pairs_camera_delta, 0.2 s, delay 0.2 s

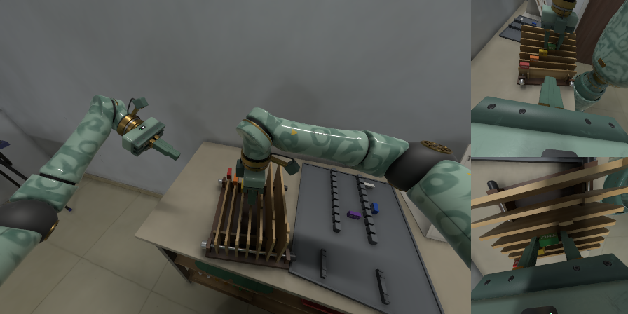R 47 102 470, 0 74 67, -12 66 -74, 43. L -174 -6 470, 82 55 13, -31 63 -71, 0. Base. Head 0 42. Camera 1320, 0 -74 -67

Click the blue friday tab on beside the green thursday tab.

R: position x=+3 y=-31 z=-27 rotation rx=-0.1 ry=+0.2 rz=+0.2 | L: position x=+0 y=+0 z=+0 | base forward=+0 left=+0 turn_left=+0.0 | head pan=+0.0 tilt=+0.1
